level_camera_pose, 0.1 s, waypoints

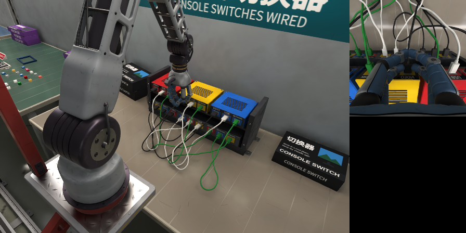R 28 509 801, 1 100 1, -82 0 57, 0, tips 19 -3 147, 18 6 147, -18 15 145, -18 -15 145. Base. Camera 1481, 1 59 80, 100 -2 0
R507627450501600501418500557000t500500500i500500500m500500500r500500500 B500500500

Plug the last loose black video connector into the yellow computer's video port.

R508627452501600502418500557001t499540465i500448448m500450459r500550458
